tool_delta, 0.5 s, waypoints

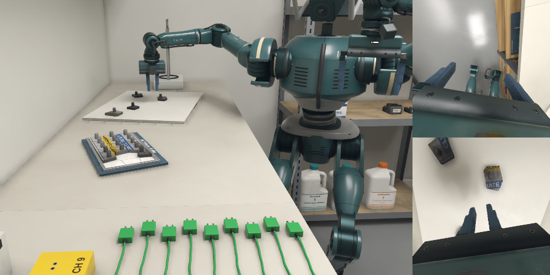R -236 310 1630, -4 98 19, 98 0 19, 24. L 383 166 874, 0 100 0, -94 0 35, 110. Base. Camera 391, 0 31 95, 100 0 0

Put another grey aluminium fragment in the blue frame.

R561535523493494538500 L500500500 B500500500
